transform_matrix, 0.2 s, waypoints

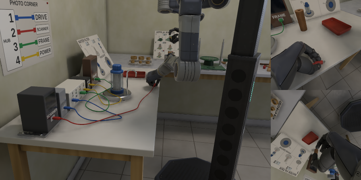R 430 -342 281, 81 56 -16, -14 -8 -99, 6, tips 17 31 107, 18 62 107, 6 44 74, -10 40 66, -22 39 60. L 364 -54 19, 14 -51 -85, -96 -28 0, 6, tips 15 -35 125, 25 -54 126, 7 -57 125, -10 -41 57, -21 -40 52. Base. Camera -255 1084 433, 52 -78 -33, -83 -56 2
right matrix: 0.563 -0.142 0.814 0.430 -0.827 -0.082 0.557 -0.342 -0.012 -0.987 -0.163 0.281; gripper: 0.006; thumb: 0.017 0.031 0.107; index: 0.018 0.062 0.107; middle: 0.006 0.044 0.074; ring: -0.010 0.040 0.066; little: -0.022 0.039 0.060
left matrix: 0.236 -0.961 0.145 0.364 -0.815 -0.277 -0.510 -0.054 0.530 0.002 -0.848 0.019; gripper: 0.006; thumb: 0.015 -0.035 0.125; index: 0.025 -0.054 0.126; middle: 0.007 -0.057 0.125; ring: -0.010 -0.041 0.057; little: -0.021 -0.040 0.052
base: 0.000 0.000 0.000

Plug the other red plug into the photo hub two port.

right thumb: 0.018 0.031 0.107; middle: 0.007 0.044 0.074; little: -0.021 0.040 0.059
left matrix: 0.236 -0.961 0.145 0.364 -0.815 -0.277 -0.510 -0.053 0.530 0.002 -0.848 0.021; gripper: 0.000; thumb: 0.016 -0.045 0.122; index: 0.023 -0.048 0.124; middle: 0.007 -0.054 0.124; ring: -0.011 -0.042 0.056; little: -0.021 -0.041 0.051
